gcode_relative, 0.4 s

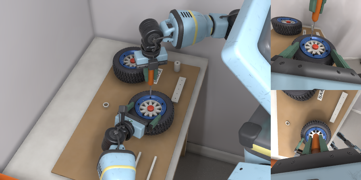R 572 -69 196, 0 1 -100, -63 -78 -1, 22. L 537 16 98, 10 -96 -27, -99 -11 0, 110. Base. Camera 43 627 1078, 45 -51 -74, -78 -63 -4

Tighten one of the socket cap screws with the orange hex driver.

T1 G91 G1 X1.6 Y1.4 Z-0.2 A-0.5 B-0.2 C50.1 S0.0
